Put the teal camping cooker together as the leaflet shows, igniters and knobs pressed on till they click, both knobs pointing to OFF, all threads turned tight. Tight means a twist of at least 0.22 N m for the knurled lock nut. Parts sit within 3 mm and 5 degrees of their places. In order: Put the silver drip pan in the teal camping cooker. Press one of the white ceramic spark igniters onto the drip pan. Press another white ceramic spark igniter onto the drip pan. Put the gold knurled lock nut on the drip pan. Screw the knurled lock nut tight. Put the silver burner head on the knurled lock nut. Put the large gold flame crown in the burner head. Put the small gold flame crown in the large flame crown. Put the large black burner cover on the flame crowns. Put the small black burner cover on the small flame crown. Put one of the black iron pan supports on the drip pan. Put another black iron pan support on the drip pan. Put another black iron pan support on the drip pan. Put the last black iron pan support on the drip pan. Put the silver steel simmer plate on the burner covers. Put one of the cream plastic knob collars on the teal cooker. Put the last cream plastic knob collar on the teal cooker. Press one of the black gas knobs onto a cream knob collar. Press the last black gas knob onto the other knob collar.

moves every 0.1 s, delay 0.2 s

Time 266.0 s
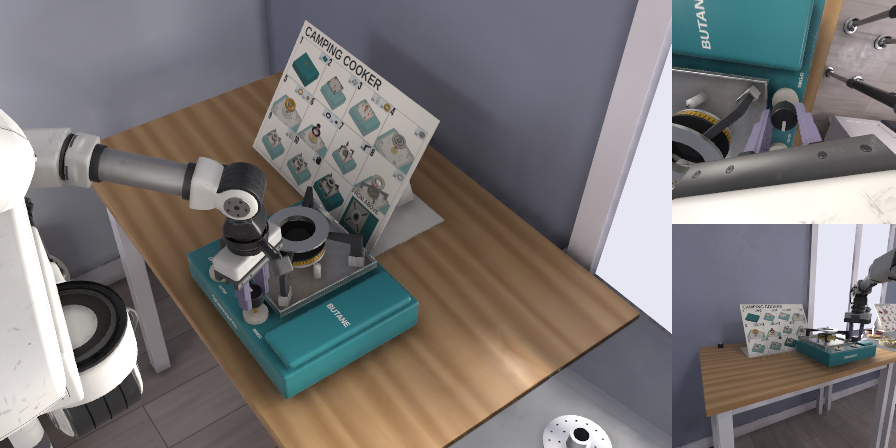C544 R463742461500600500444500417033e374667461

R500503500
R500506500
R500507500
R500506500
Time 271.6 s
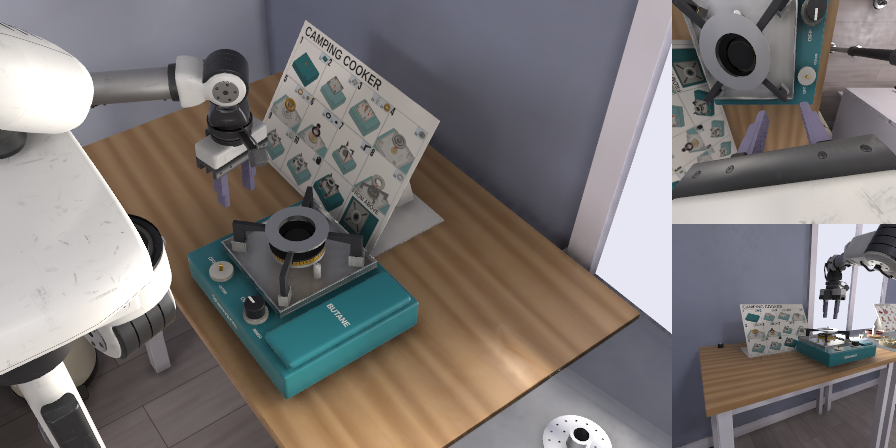C544 R451715505497600502437500422045e364663487

B550537572
B546534566
B541530558
B534524547
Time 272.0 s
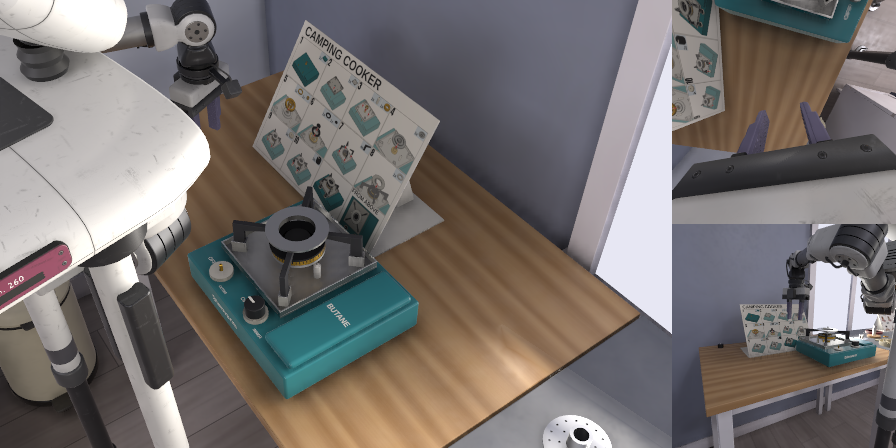C544 R432715544497600501455500411045e351664507

B525517535
B516510522
hold
hold
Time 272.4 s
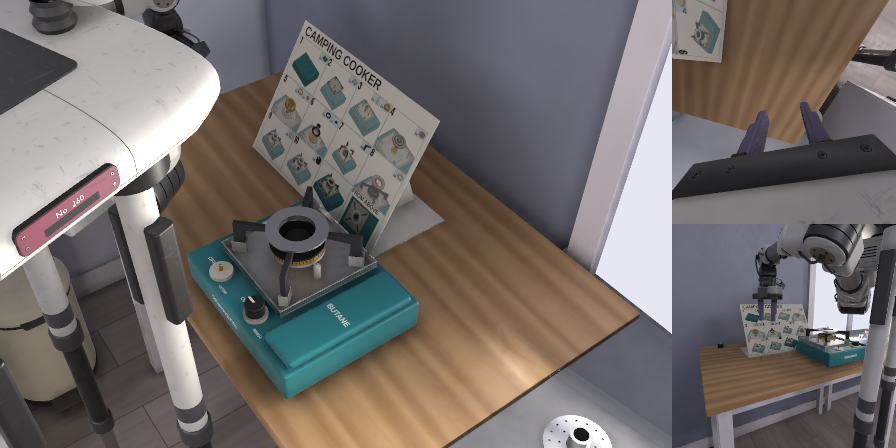C544 R416715565497600501467500406045e343664516

hold
hold
hold
hold
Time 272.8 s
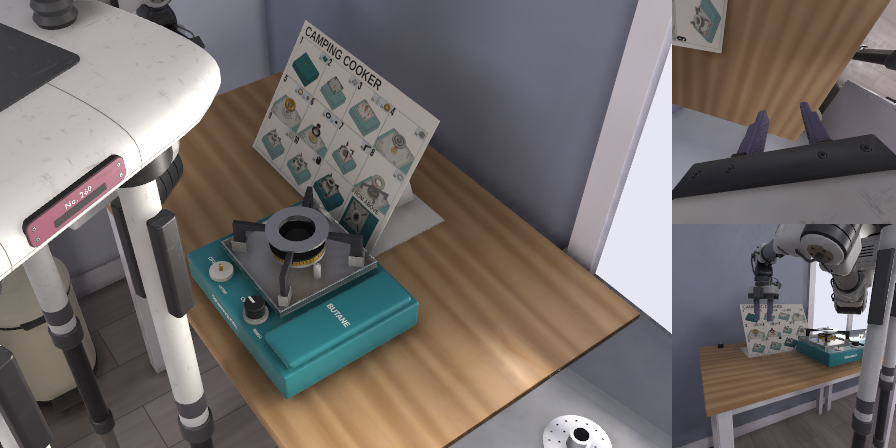C544 R416715565496600501468500405045e343663516

hold
R507500505500505501511
R514500511501511502500
R518500517501514502500
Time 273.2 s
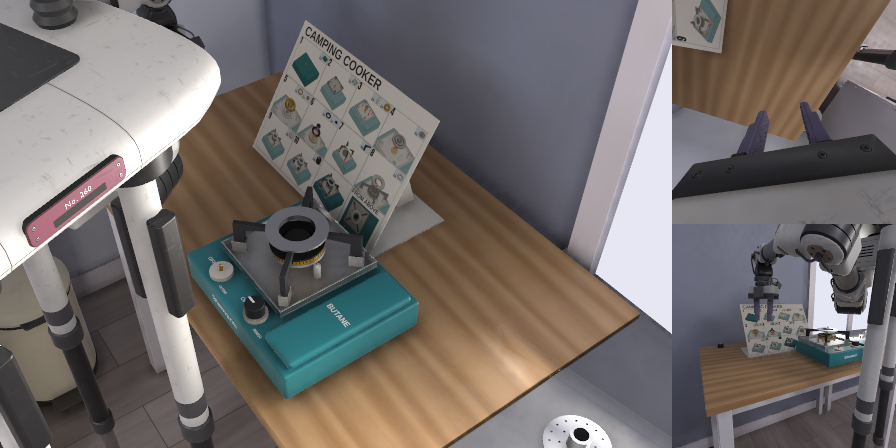C544 R416715566496600501467500406045e343663518

R518500520501514501500
R519500523501516501500
R522500526501519502500
R524500528502520502500
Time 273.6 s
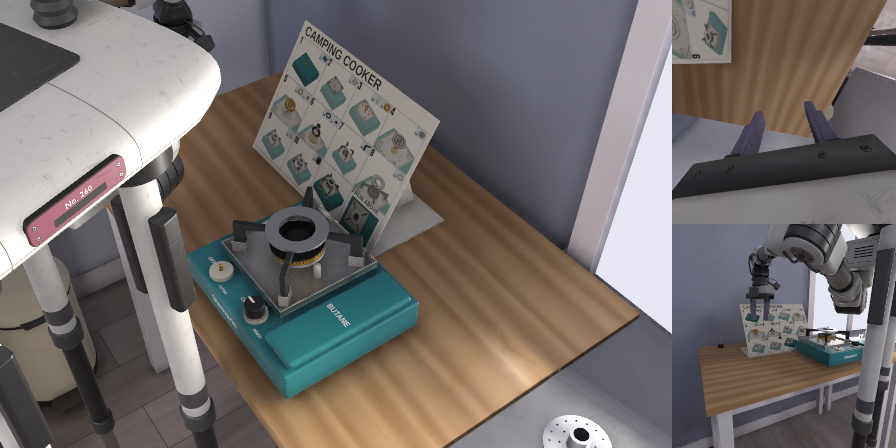C544 R423715573494600503449500414056e349663529

R524500528502519502500
R523500528502519502500
R524500528503520501500
R524500528503520501500e521508524
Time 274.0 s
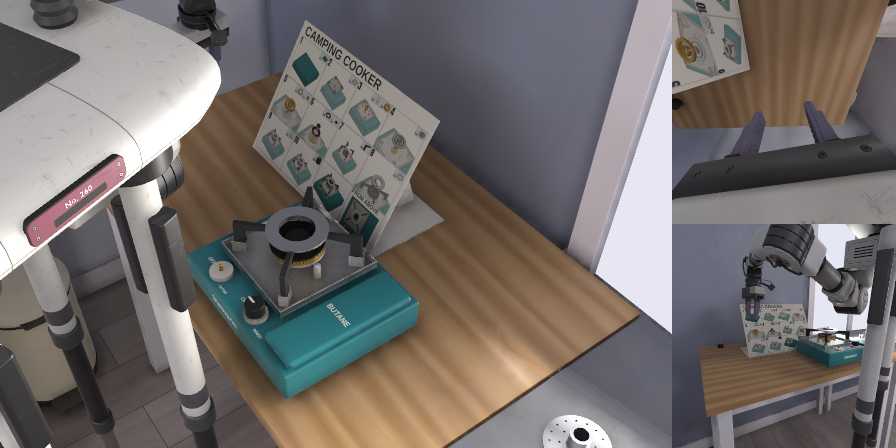C544 R431715583493600506430499429056e356663538

R524500528502519501500
R524500528502519501500
R524500528503520501500
R524500527503520501500
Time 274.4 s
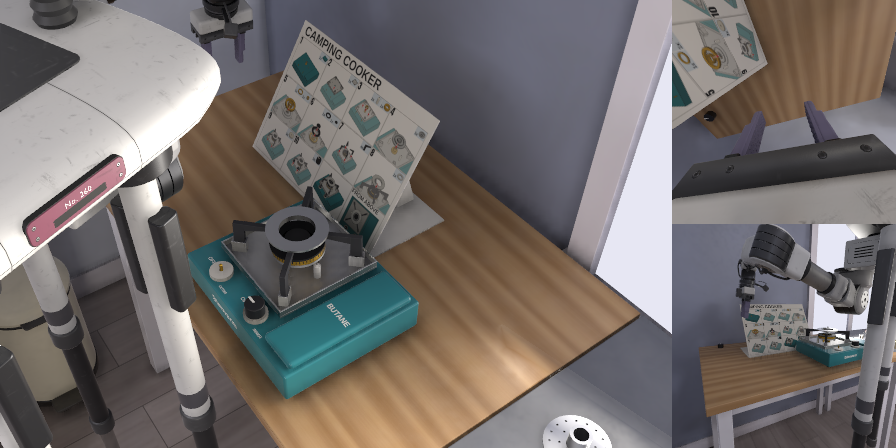C544 R442715597493599511411499455056e367666551

R524500528503519500500
R525500528503519500500
R525500528503520500500
R525500527503520500500
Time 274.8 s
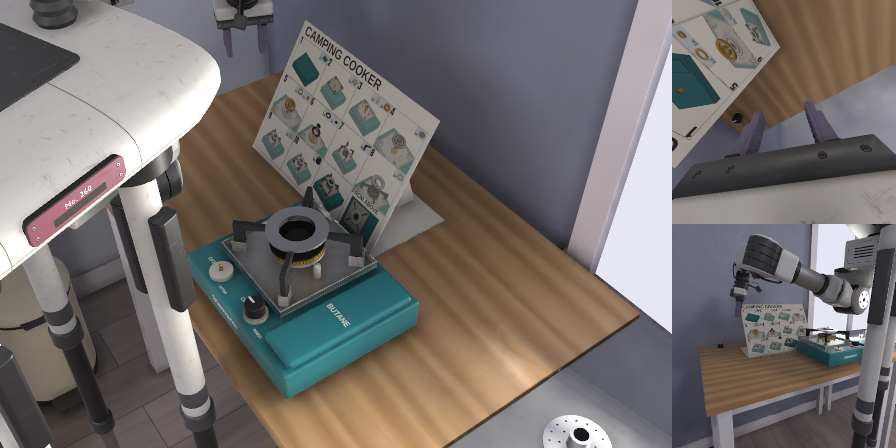C544 R452715609497599516402500481056e376668558

R524500528503519500500
R524500528503519500500
R525500527503520499500
R526500527503520499500
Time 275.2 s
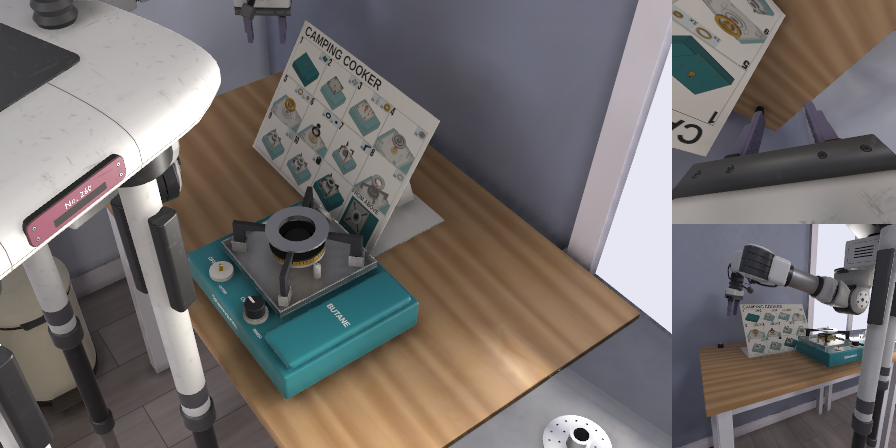C544 R462715620501598520400499510056e386670564

R525500527503519499500
R525500527502519499500
R525500527502520499500
R525500527502520498500
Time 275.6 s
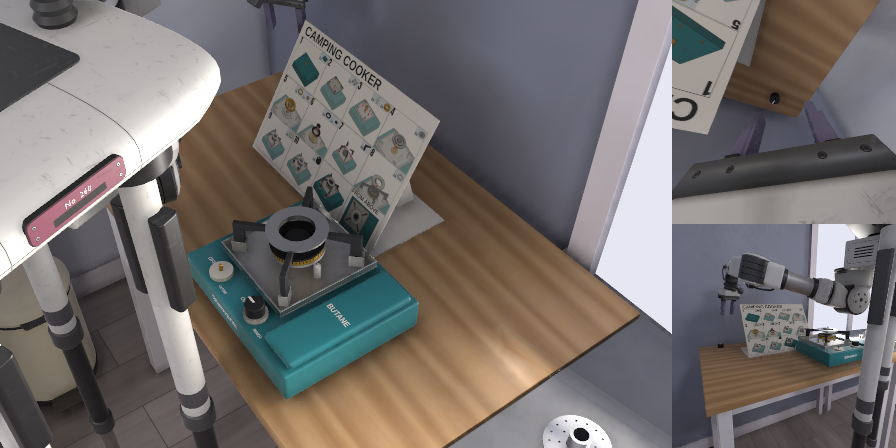C544 R472714632509597522407500537056e397673568

R525501527503520498500
R524504525503519498500
R522508522502519498500
R519514519502519498500
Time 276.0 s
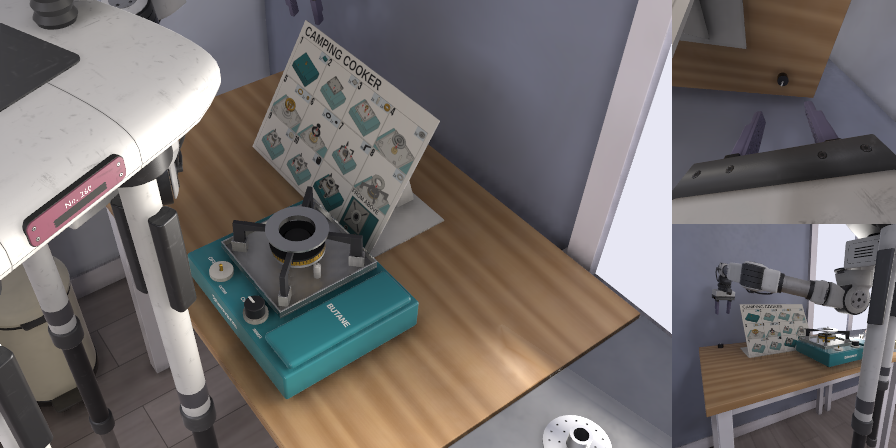C544 R483715643517596521422500562056e409677572

R515520516502519498500
R511525511502517498500
R509527507501515498500
R506531504501515499500
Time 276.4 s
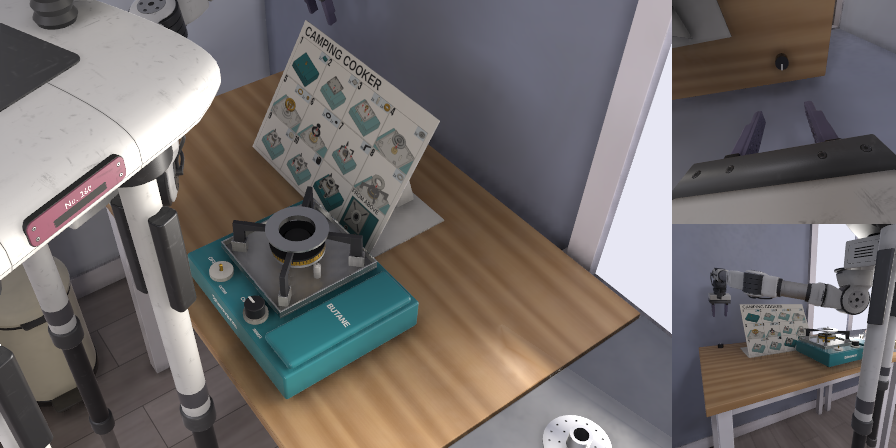C544 R489720650524595518439500579056e417681573

R504536502501515499500
R501540501501514498500
R501542500500514498500
R500542499500514498500
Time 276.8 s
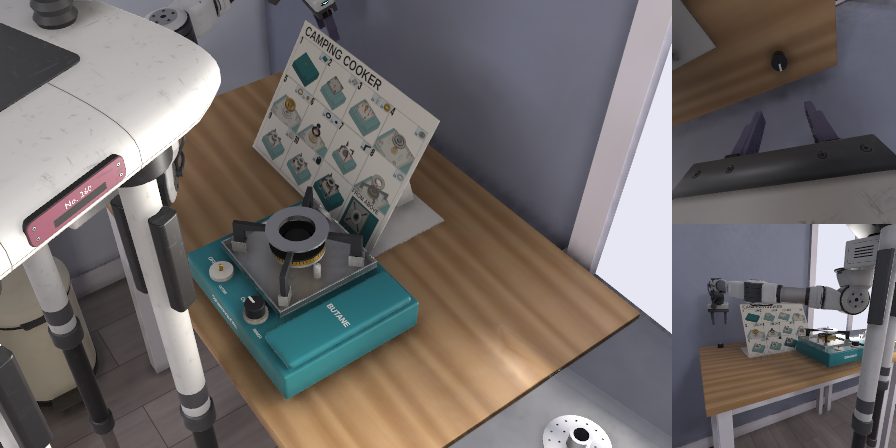C544 R492735653530594513460500592056e420691574

R501541498500513498500
R500536498501510499500
R501528499501506499500
R501516500
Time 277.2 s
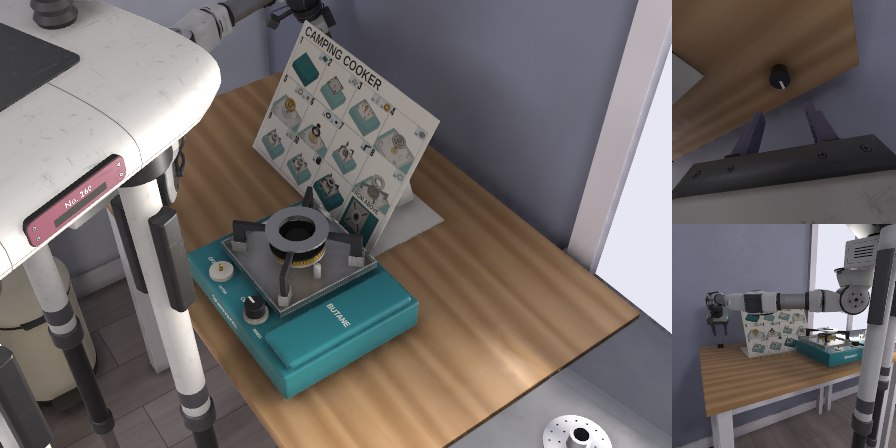C544 R492752652535594507479500598056e421700574

hold
hold
hold
hold
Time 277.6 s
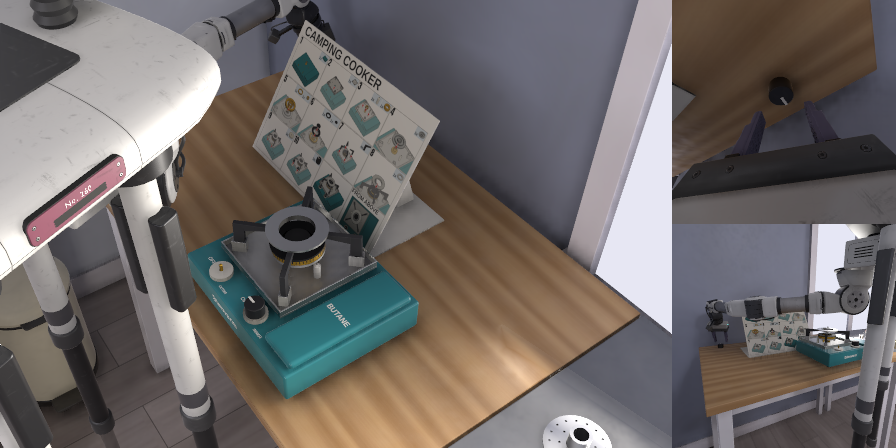C544 R493758652535593507482500598056e421703574

hold
R500499499
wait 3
R497502500499503500500
R493505500499505500500
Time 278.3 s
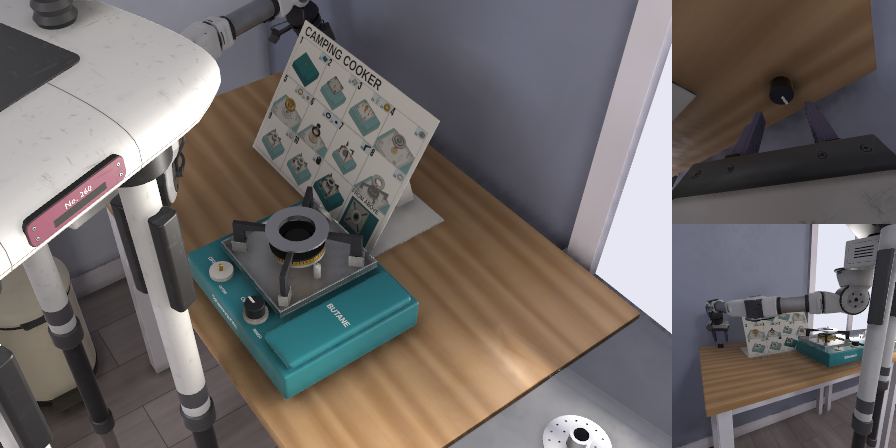C544 R492758652535593507482500598056e421702574

R493509500500506500500
R494513499500505501500
R497516499
R499516500
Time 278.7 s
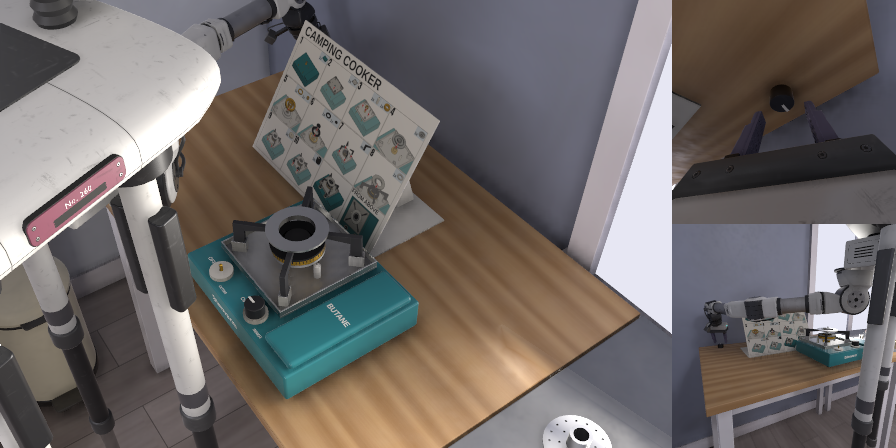C544 R490761652536593504489500599056e421704573

R500510500
hold
hold
hold
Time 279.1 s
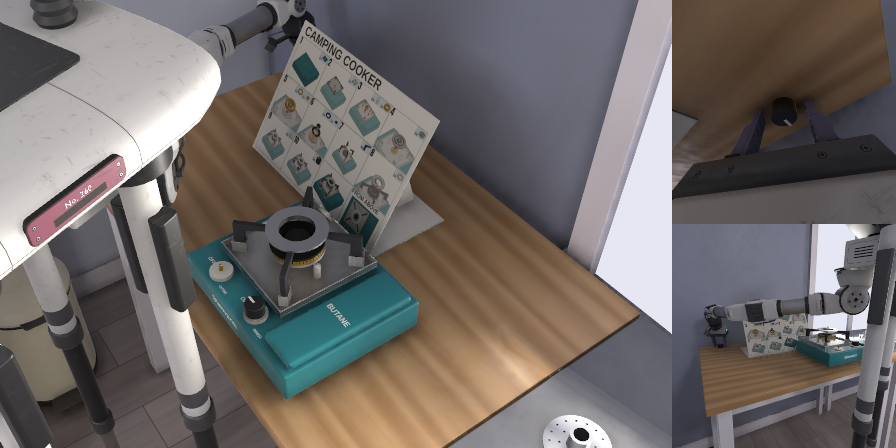C544 R490765652535594503490500599056e422706573

R500500500500500500460
R500500500500500500460
R500500500500500500460
R500500500500500500460
R500500500500500500466
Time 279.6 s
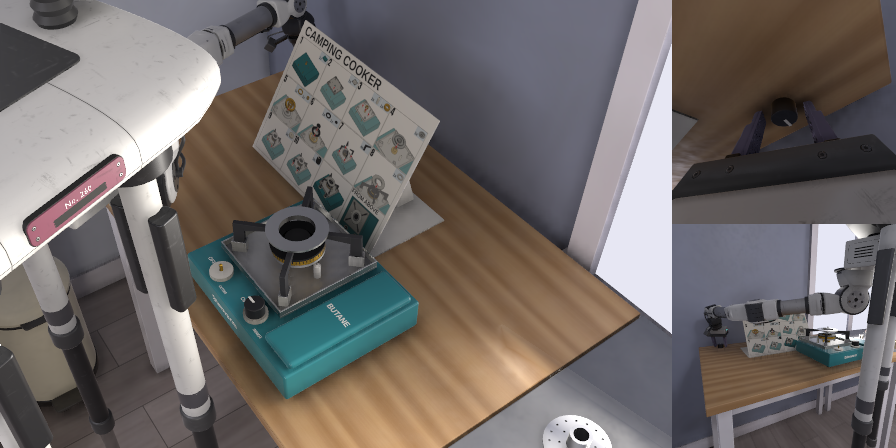C544 R490765652535594503490500599047e422706573

hold
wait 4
R500489500
R500477501
R500466501
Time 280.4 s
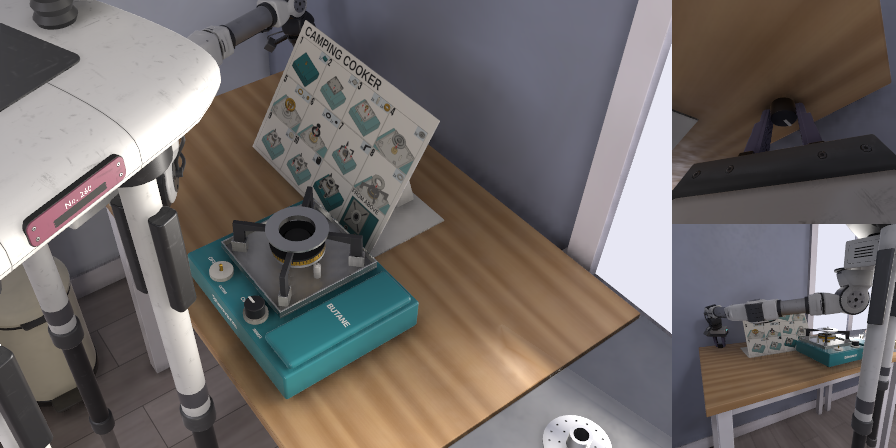C544 R490765652535594503490500599033e422706573

R500462500
R500455500
R500449500
R500446500
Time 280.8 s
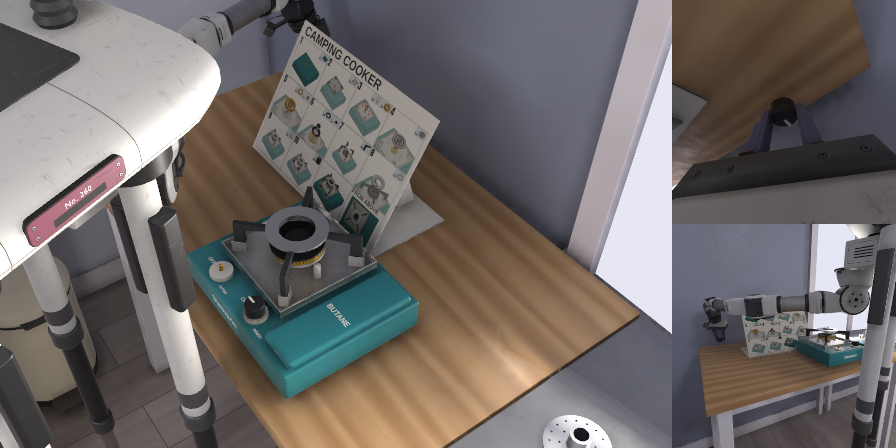C544 R490753652535594504490500599033e421700574

R500449500
R500460500
R500471500
R500485501
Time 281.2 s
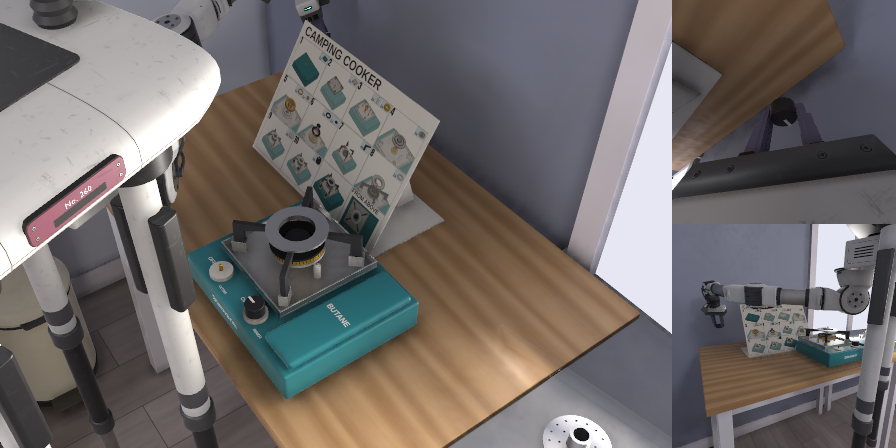C544 R490729652535594503490500599033e423687574

R500495500
hold
hold
hold
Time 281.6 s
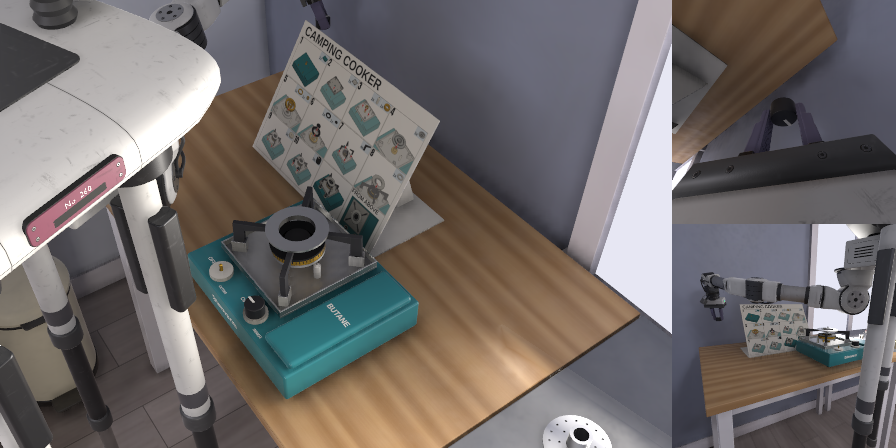C544 R490724652535594503490500599033e424685574

hold
B496500502
B487500506
B473501514
B459501521
